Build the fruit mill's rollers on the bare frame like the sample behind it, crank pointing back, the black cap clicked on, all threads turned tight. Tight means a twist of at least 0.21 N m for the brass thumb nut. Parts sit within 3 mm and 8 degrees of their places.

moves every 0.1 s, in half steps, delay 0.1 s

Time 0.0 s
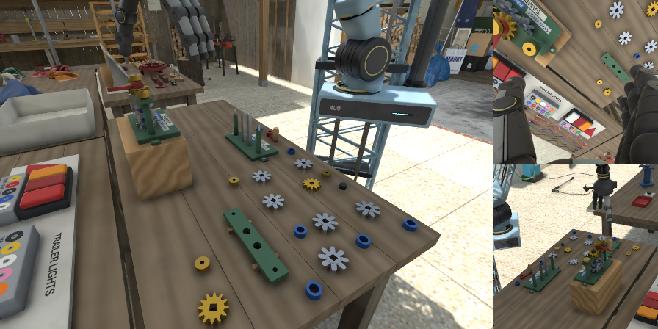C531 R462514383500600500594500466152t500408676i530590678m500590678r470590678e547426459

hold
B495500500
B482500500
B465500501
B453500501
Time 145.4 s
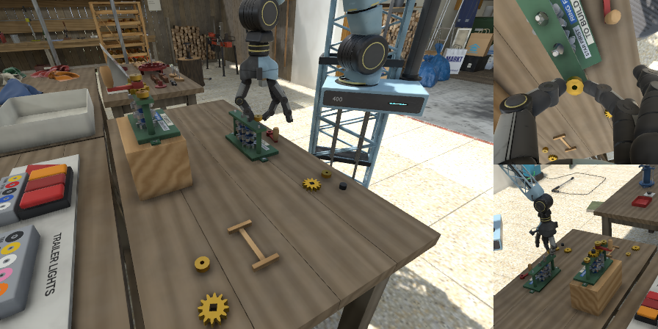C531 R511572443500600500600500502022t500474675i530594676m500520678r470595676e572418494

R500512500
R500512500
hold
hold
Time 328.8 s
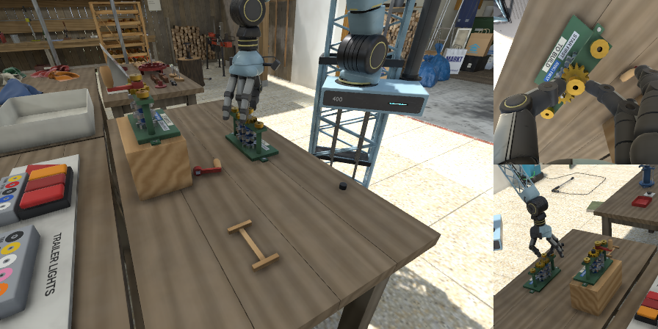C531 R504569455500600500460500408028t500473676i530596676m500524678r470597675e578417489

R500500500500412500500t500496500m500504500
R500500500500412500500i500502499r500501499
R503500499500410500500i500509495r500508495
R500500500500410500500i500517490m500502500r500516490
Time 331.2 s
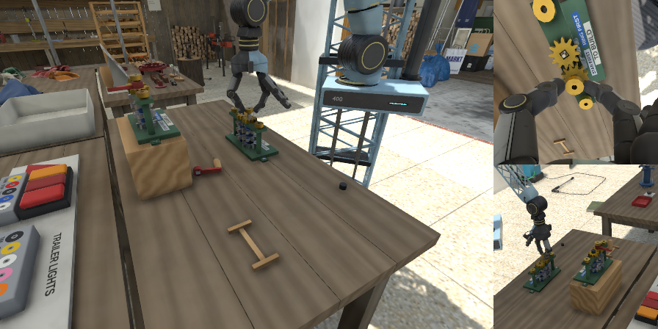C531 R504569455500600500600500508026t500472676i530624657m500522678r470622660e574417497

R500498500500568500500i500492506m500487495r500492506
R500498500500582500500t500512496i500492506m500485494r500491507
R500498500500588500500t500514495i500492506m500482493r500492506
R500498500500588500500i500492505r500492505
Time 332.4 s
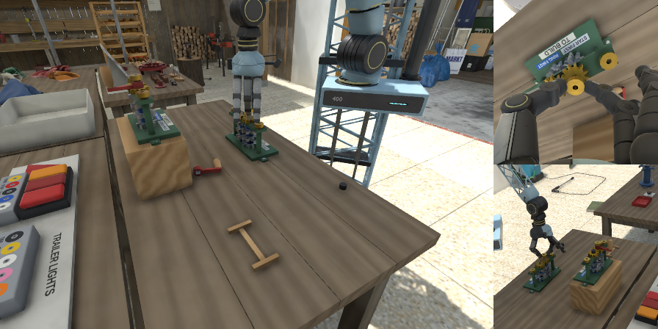C531 R504569455500600500486500401023t500475675i530596675m500521678r470602673e577417491

R500498500500584500500
R500498500500554500500
Rr500497501
R502498501
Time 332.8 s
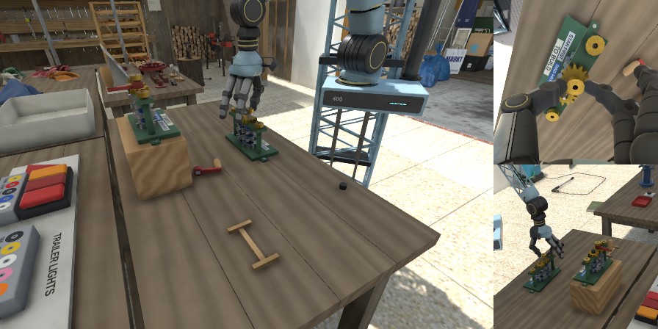C531 R503569455500600500442500418023t500475675i530595676m500521678r470599675e578417489

hold
Rr500498501
hold
Rt500507498m500490497r500499500
R502498501500498500500t500501500m500499500r500501499
R500498500500482500500t500499500m500501500
R500500500500458500500
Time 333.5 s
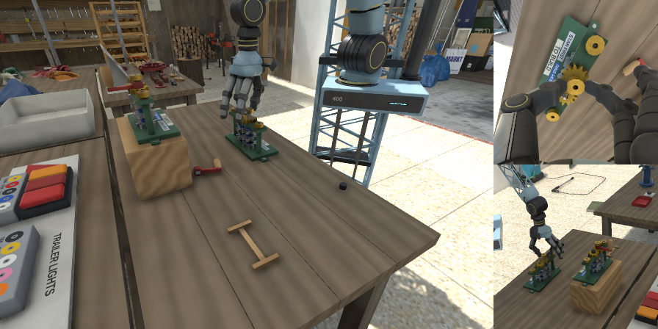C531 R504569455500600499443499418024t500475676i530595676m500522678r470595676e578417489

R500500500502436501500t500499499m500500499
R500500500502420501500t500499500
R503500499500412500500t500495500i500502499m500504500r500502499
R500500500501412498500t500494500i500515492m500506500r500515492
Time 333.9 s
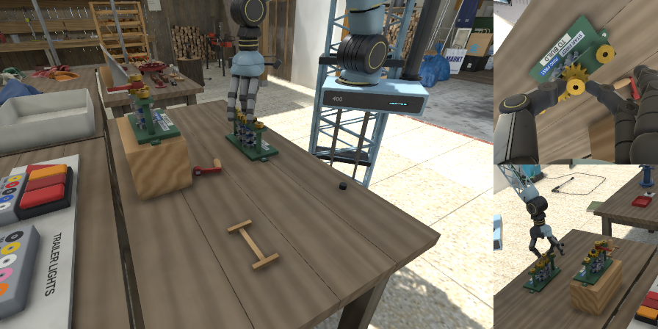C531 R504569455499600500481500402028t500473675i530595676m500524678r470596675e577417490

R500500500500412500500i500517491m500505500r500520488
R500500500500412500500t500499500i500516490m500502500r500519488
R502500501500412500500i500516489r500513491
R500498500500412500500i500513490r500509493
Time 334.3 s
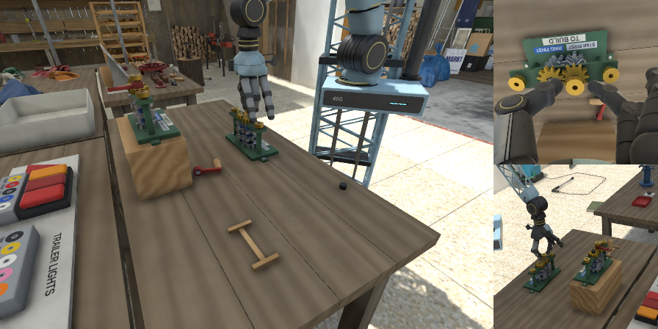C531 R504569455500600500543500410038t500468676i530611668m500529678r470614665e576417493

R500500500500410500500r500505495
R500500500500410500500i500503497r500503497
R502500501500412500500i500504496r500502498
R500500500500412500500
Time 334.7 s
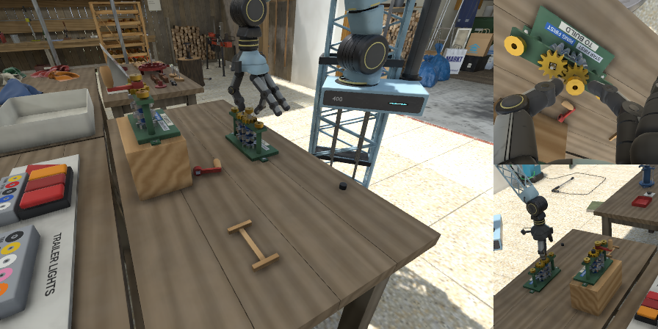C531 R504569455500600500589500454037t500469676i530621660m500529678r470623658e575417495

R500500500500412500500i500505496
R500500500500432500500
R500500500500466500500i500503497
R502500501500490500500
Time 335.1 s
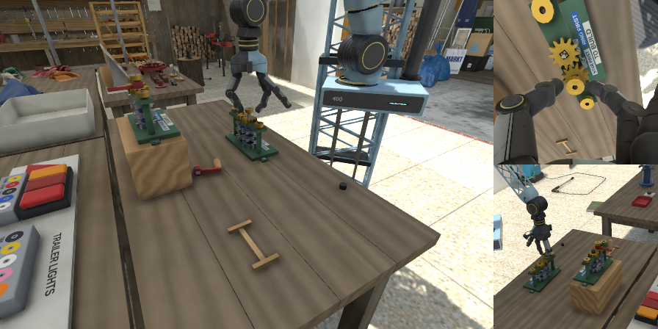C531 R504569455500600500599500511037t500469676i530624657m500529678r470624657e574417497

R500500500
hold
R500498500500502500500t500503500m500497500
R500500500500504500500t500504500m500495500
R500500500500504500500t500504500m500495500
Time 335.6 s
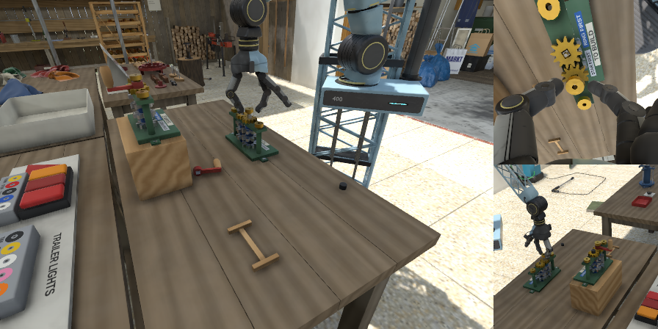C531 R504569455500600500599500515036t500469676i530625656m500529678r470624657e574417497

R500500500500506500500t500504500m500495500
R500500500500506500500t500504500m500495500
R502500501500504500500t500501500m500495500
R502500501500516500500t500499500m500499500
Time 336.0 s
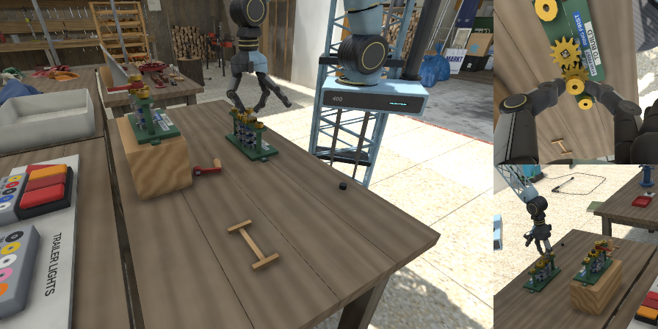C531 R504569455500600500599500512026t500473676i530625656m500523678r470624657e574417497

R500500500500536500500t500505499i500498502m500493498r500499501
R500500500500558500500t500511497i500493506m500486495r500495504
R500500500500576500500t500515495i500493506m500480492r500493506
R500500500500586500500i500492506r500492506
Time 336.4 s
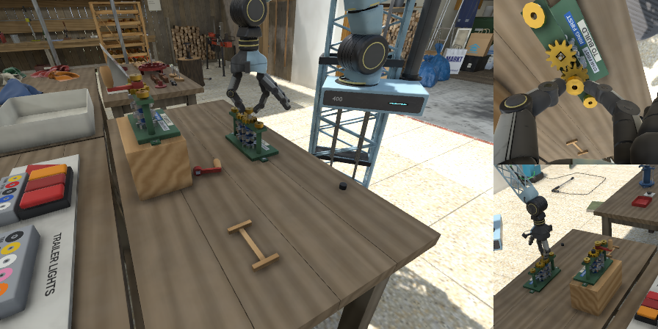C531 R504569455500600500599500488023t500474676i530623658m500521678r470623658e574417496

R500500500500588500500t500514495i500492506m500480492r500492506
R500498500500588500500i500492506r500492506
R500498500500588500500i500492505r500492505
R500498500500588500500i500492505r500492505
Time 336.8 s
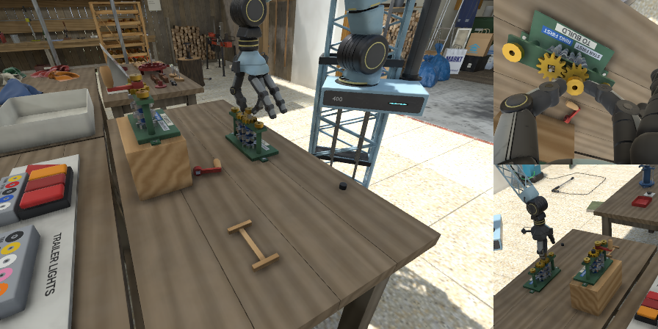C531 R504569455500600500574500432022t500475675i530613666m500520678r470613666e575417494

R499498502500590500500i500492505r500492505
R499498502500590500500i500492505r500492505
R499498502500588500500i500492505r500492504
R499498502500588500500i500494503r500492504
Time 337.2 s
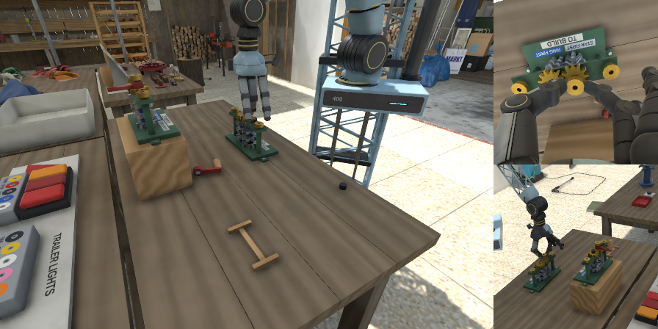C531 R504569455500600500518500402022t500475675i530603672m500520678r470603672e577417491

R501498503500588500500
R501498503500590500500
R500498500500570500500i500498501r500498501
R500498500500536500500
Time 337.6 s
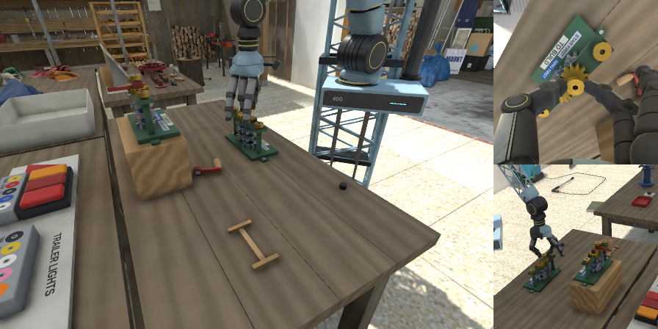C531 R504569455500600499456499410022t500475675i530597675m500521678r470596676e578417489

hold
hold
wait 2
R502498501
hold
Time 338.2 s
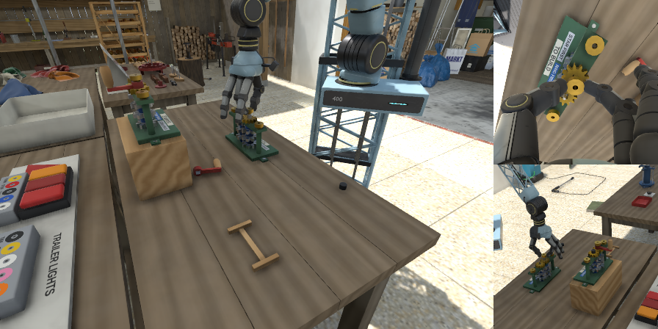C531 R504569455500600499442499418022t500476675i530596676m500521678r470595676e578417489

hold
R502496501503498499500t500506498m500489496
R502496501503492499500t500499500m500499500
R502498501500470500500m500501500
R502498501500446500500
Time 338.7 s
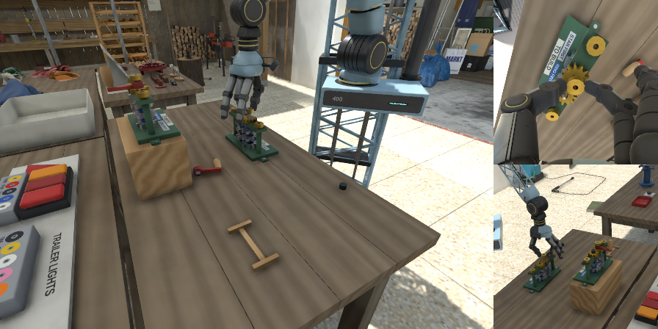C531 R504569455500600500446500416025t500474676i530596676m500522679r470595676e578417489

R501498503500426500500t500499500
R500500500500416500500m500500499
R500500500500412500500t500495500i500502499m500504499r500502499
R500500500500412500500t500493500i500515491m500506499r500515492
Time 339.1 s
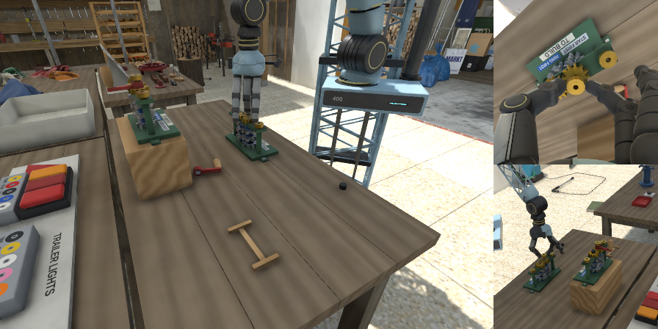C531 R504569455500600500497500400028t500473676i530596676m500525678r470595676e578417491

R500500500500412500500t500495500i500520488m500505500r500520489
R502500501500412500500t500498500i500521486m500502500r500519488
R503500499500412500500t500501500i500514490r500515489
R501500498500412500500t500501500i500509493r500510492
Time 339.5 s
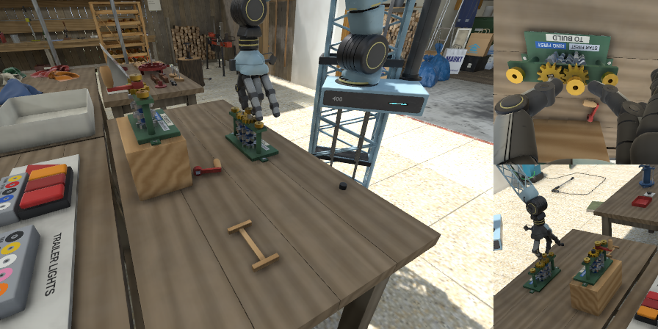C531 R504569455500600500557500418038t500468676i530617664m500529678r470615665e576417493

R500500500500410500500i500506495r500507494
R499500502500410500500
R500500500500412500500
R501500498500412500500r500501499e491502516
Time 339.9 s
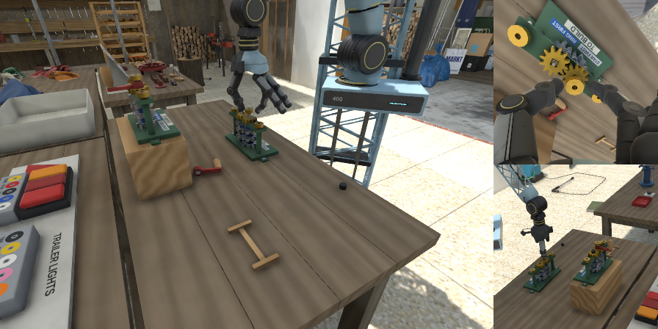C531 R504569455500600500595500469037t500469676i530624658m500529678r470624658e575417495

R501500498500418500500
R500500500500448500500
R500500500500480500500
hold
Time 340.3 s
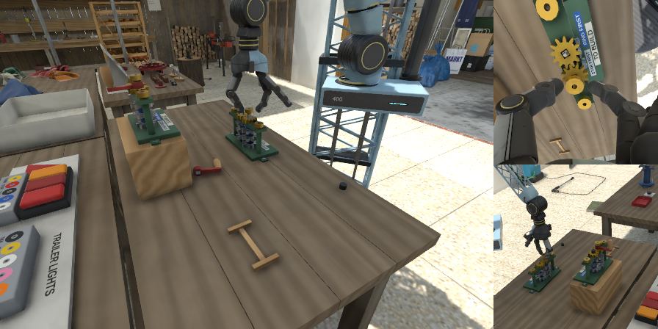C531 R504569455500600500599500515037t500469676i530624657m500529678r470624657e574417497

hold
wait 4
R500502500
hold
hold
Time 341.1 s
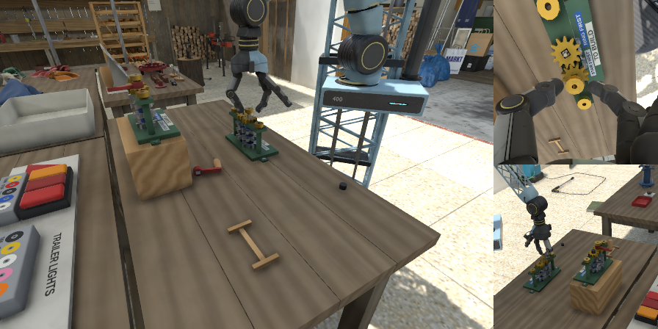C531 R504569455500600500599500515037t500469676i530624657m500529678r470624657e574417497

hold
R500498500500502500500t500503500m500497500
R500500500500504500500t500505500m500496500
R500500500500504500500m500496500
R500500500500504500500t500504500m500496500
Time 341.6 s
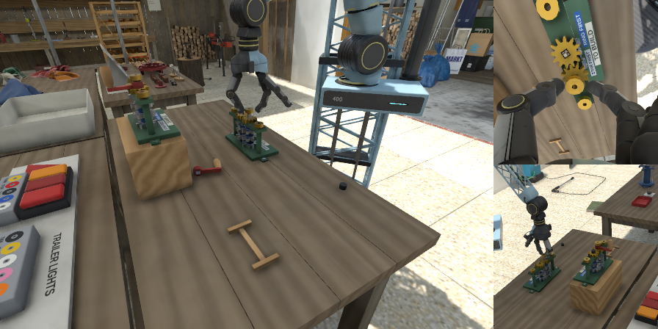C531 R504569455500600500599500514033t500471676i530624657m500527678r470624657e574417497

R500500500500504500500t500499500m500496500
R502500501500508500500t500499500m500496500
R502500501500526500500m500496500
R500498500500548500500m500496500
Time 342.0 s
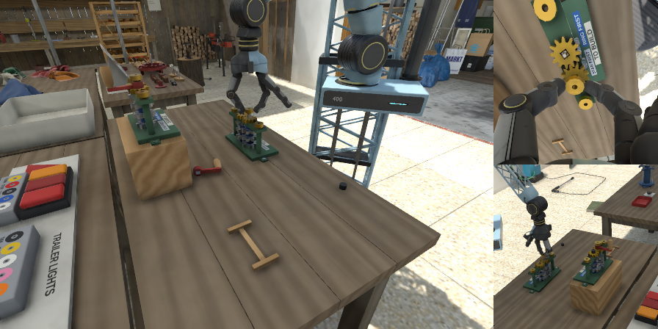C531 R504569455500600500599500510027t500472676i530624657m500523678r470624657e574417497

R500500500500568500500t500502499m500498499
R498500499500580500500t500508498i500496504m500490496r500496504
R498500499500588500500t500513496i500493506m500482493r500493506
R498500499500590500500t500513496i500493506m500481493r500493506
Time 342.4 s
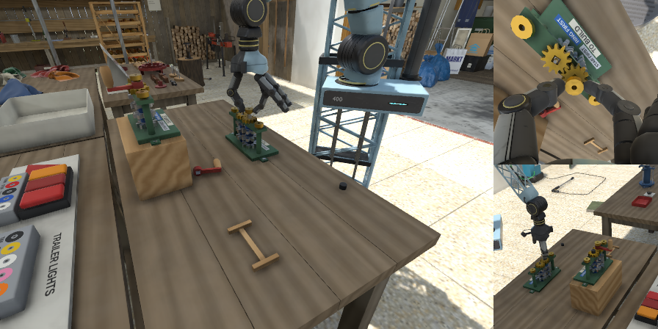C531 R504569455500600500594500466025t500472675i530624658m500521678r470624657e575417495

R500498500500588500500t500512496i500492506m500481493r500492506
R499498502500588500500t500512496i500492506m500481493r500492506
R499500502500588500500i500492506r500492506
R501498503500590500500i500492505r500492505
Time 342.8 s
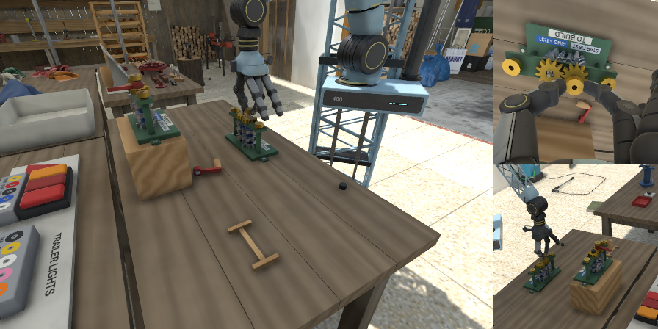C531 R504569455500600500555500417022t500474675i530614666m500520677r470614665e576417493

R501498503500590500500i500493505r500492505
R501500503500588500500i500494503r500493504
R501500503501588498500i500496502m500480492r500492504
R501498503501588498500
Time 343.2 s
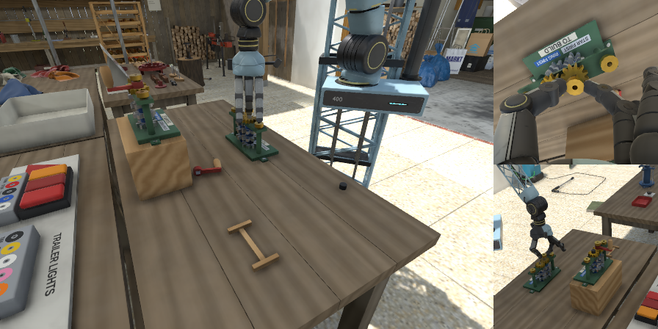C531 R504569455500600499494499400022t500475675i530606672m500520677r470605672e577417491

R502498501502582501500i500496502r500494503
R502498501502554501500i500495502r500495502
hold
Ri500496502r500497501
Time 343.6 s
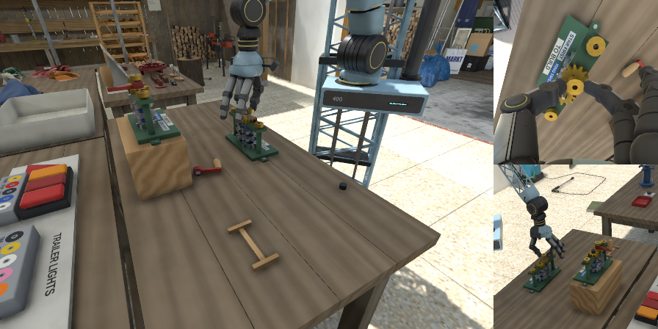C531 R503569455500600500443500418022t500475675i530600674m500520677r470597675e578417489

Ri500496502
Rt500509497i500498501m500485494
R502500501500498500500t500503499i500501500m500495498
R502498501500492500500t500499500i500502499m500501500r500501500
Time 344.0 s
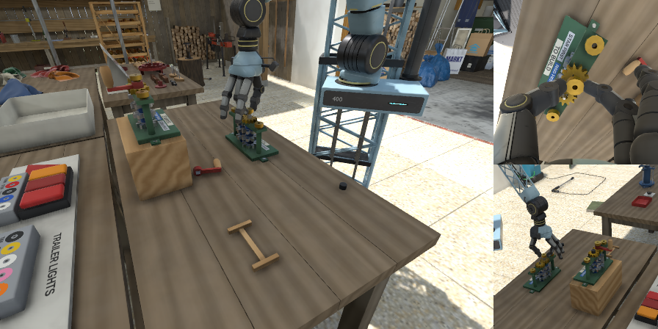C531 R503569455500600500442500418023t500475675i530596676m500521678r470594676e578417489

R502498501500470500500i500502499
R502500501500446500500t500499500
R502500501500426500500t500499500m500500499
R502500501500416500500t500497500m500502500
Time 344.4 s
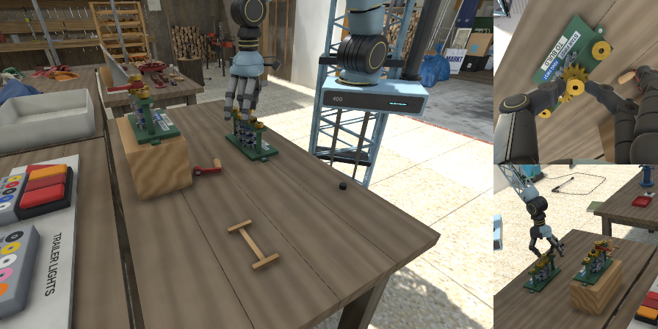C531 R504569455500600500466500406027t500473675i530598675m500523678r470596676e578417490

R500500500500412500500t500494500i500509495m500505500r500509495
R500500500500410500500t500494500i500516490m500506500r500517491
R500500500500410500500t500497500i500516490m500504500r500522486
R500500500500412500500t500500501i500515489r500516489
